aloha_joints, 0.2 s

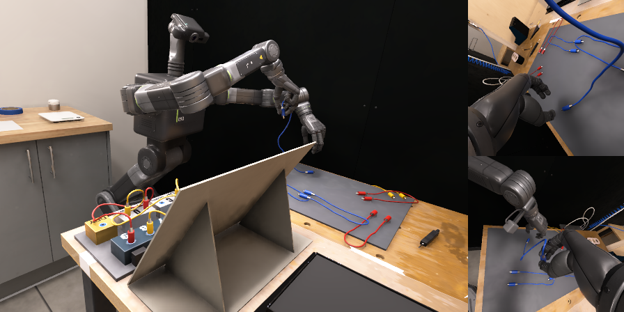R joints 105 19 -70 90 87 -77 33, 486 51 1138, -7 11 -99, 74 68 2, 6, tips 16 35 124, 25 56 126, 6 57 125, -10 43 56, -22 42 51. L joints 91 48 -79 97 70 -65 11, 578 198 982, 13 16 -98, -80 59 -1, 34, tips 15 -22 125, 24 -72 125, 6 -71 125, -10 -40 65, -22 -39 59. Torso joints 259. Base. Camera 817 -947 1292, -44 84 -32, 87 48 8
[1.590, 0.833, -1.376, 1.694, 1.226, -1.131, 0.200, 0.36, 0.015, -0.022, 0.125, 0.024, -0.072, 0.125, 0.006, -0.071, 0.125, -0.010, -0.040, 0.065, -0.022, -0.039, 0.059, 1.836, 0.335, -1.219, 1.566, 1.514, -1.350, 0.578, 0.07, 0.016, 0.035, 0.124, 0.025, 0.056, 0.126, 0.006, 0.057, 0.125, -0.010, 0.043, 0.056, -0.022, 0.042, 0.051, 0.259, 0.000, 0.000, 0.000]

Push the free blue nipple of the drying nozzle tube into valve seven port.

[1.588, 0.833, -1.376, 1.692, 1.228, -1.129, 0.196, 0.36, 0.015, -0.022, 0.124, 0.024, -0.072, 0.125, 0.006, -0.072, 0.125, -0.010, -0.040, 0.066, -0.022, -0.040, 0.060, 1.891, 0.282, -1.218, 1.432, 1.559, -1.371, 0.543, 0.00, 0.017, 0.048, 0.119, 0.022, 0.047, 0.123, 0.006, 0.052, 0.123, -0.010, 0.043, 0.055, -0.022, 0.042, 0.051, 0.259, 0.000, 0.000, 0.000]
